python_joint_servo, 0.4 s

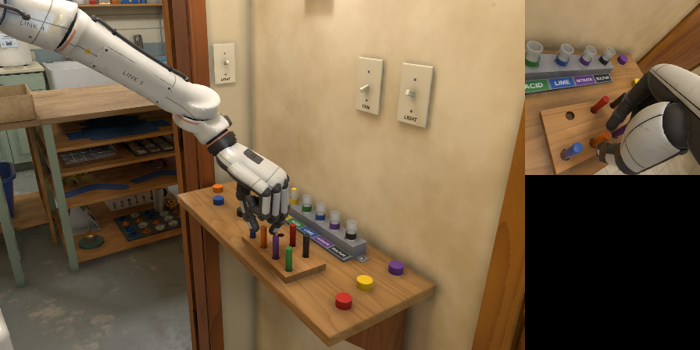R joints 2 24 101 -60 48 75, 689 -122 72, 0 0 -100, 55 -84 0, 9, tips 21 45 177, 22 89 178, 9 62 105, -14 57 94, -30 55 84. Torso joints 483. Camera 161 -786 528, 58 73 -37, 78 -62 -1
arm.servo_j([0.040, 0.421, 1.770, -1.055, 0.843, 1.308])
arm.gripper.move(0.009)
arm.move_thumb(0.021, 0.045, 0.177)
arm.move_index(0.022, 0.089, 0.178)
arm.move_middle(0.009, 0.062, 0.105)
arm.move_ring(-0.014, 0.057, 0.094)
arm.move_little(-0.030, 0.055, 0.084)
torso.move(0.483)

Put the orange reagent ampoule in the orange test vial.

arm.gripper.move(0.000)
arm.move_thumb(0.021, 0.053, 0.177)
arm.move_index(0.023, 0.079, 0.178)
arm.move_middle(0.008, 0.062, 0.105)
arm.move_ring(-0.014, 0.056, 0.093)
